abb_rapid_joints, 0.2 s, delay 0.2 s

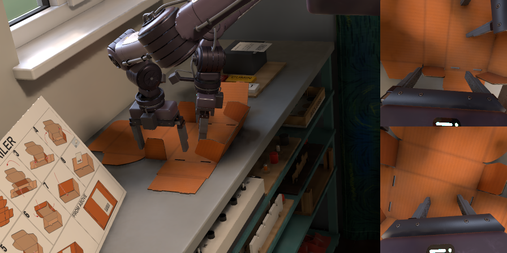R joints 54 16 -90 70 -53 -32 104, 482 -12 16, 19 10 -98, 46 -89 0, 66. L joints 57 28 -80 67 -66 -17 38, 513 135 48, 1 -14 -99, -99 -14 1, 110. Torso joints 945. Base. Camera -320 1284 774, 49 -76 -44, -87 -48 -14
T_ROB_R: MoveAbsJ [53.9,15.9,-89.9,70.1,-53.2,-32.3,103.6], vmax, fine, tool0;
T_ROB_R: g_MoveTo 66.4;
T_ROB_L: MoveAbsJ [56.5,28.3,-80.3,66.6,-65.9,-17.2,38.1], vmax, fine, tool0;
T_ROB_L: g_MoveTo 110.0;
Set_torso [944.8];
Set_base [0.0,0.0,0.0];

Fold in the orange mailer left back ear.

T_ROB_R: MoveAbsJ [53.2,15.4,-90.8,68.5,-51.3,-31.8,102.3], vmax, fine, tool0;
T_ROB_R: g_MoveTo 66.3;
T_ROB_L: MoveAbsJ [57.6,29.3,-78.4,70.0,-73.5,-14.7,42.3], vmax, fine, tool0;
T_ROB_L: g_MoveTo 109.7;
Set_torso [943.8];
Set_base [0.0,-0.2,0.0];
